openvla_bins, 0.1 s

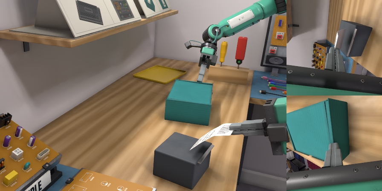R 235 -67 1259, -30 93 -21, 10 25 96, 0. L 211 76 691, -81 12 57, 26 95 17, 0. Base. Camera 468, 5 -93 -36

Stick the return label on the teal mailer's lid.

127 128 128 128 128 128 0 125 121 144 128 128 128 0 128 128 128
